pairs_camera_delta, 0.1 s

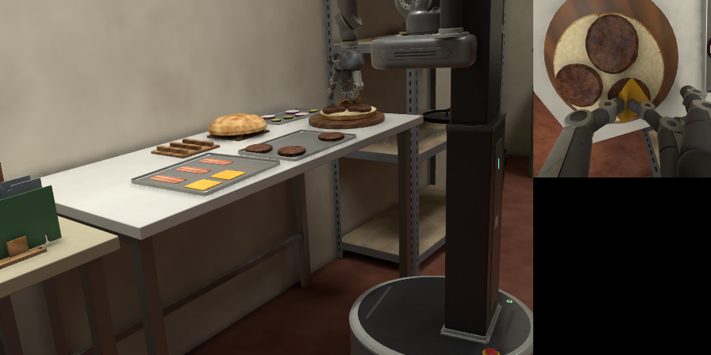R 319 -304 2103, 8 96 27, -41 -22 89, 3, tips 0 -8 175, 30 103 173, 0 18 177, -30 103 172. Base. Camera 1252, -8 -96 -28

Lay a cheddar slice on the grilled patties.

position x=+0 y=+0 z=+0 grip=+26 thumb thumb_x=+0 thumb_y=-20 thumb_z=+1 index index_x=+0 index_y=+22 index_z=-16 middle middle_x=+0 middle_y=+7 middle_z=+1 ring ring_x=+0 ring_y=+20 ring_z=-14 | base forward=+0 left=+0 turn_left=+0.0
